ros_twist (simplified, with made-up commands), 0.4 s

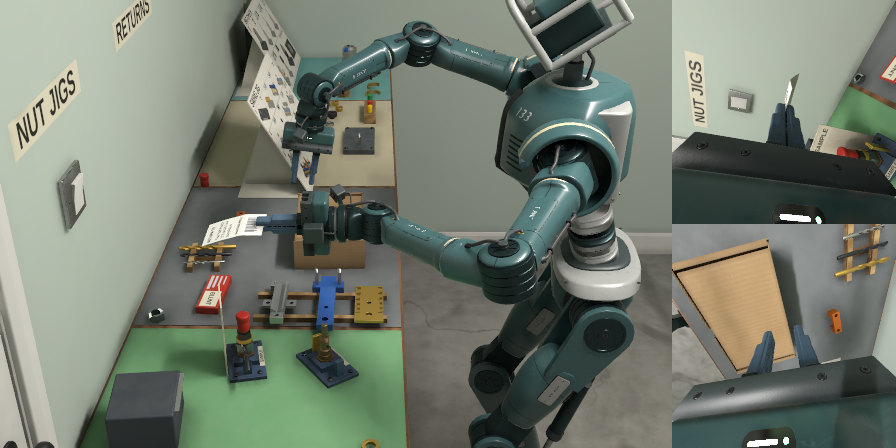R 587 -51 171, 15 2 -99, 98 12 16, 28. L 594 326 250, 100 7 -2, -2 -5 -100, 0. Base. Camera 265 1689 985, 13 -88 -47, -99 -13 -2

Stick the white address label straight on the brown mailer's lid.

right_twist: {linear: {x: 0.000, y: 0.000, z: 0.000}, angular: {x: 0.00, y: 0.00, z: 0.00}}
right_gripper: {position: 0.028}
left_twist: {linear: {x: -0.056, y: -0.230, z: -0.044}, angular: {x: 0.00, y: 0.03, z: -0.03}}
left_gripper: {position: 0.004}
cmd_vel: {linear: {x: 0.000, y: 0.000}, angular: {z: 0.000}}
